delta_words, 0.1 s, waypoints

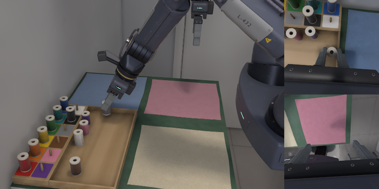R 184 350 998, 0 100 0, 13 0 99, 110. L -109 520 835, -49 87 6, 14 0 99, 25. Base. Camera 570, 0 50 86, 100 -1 0

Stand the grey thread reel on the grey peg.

R near 1 tipaway 0 L up 40 tipaway 0 close 3 B500500500
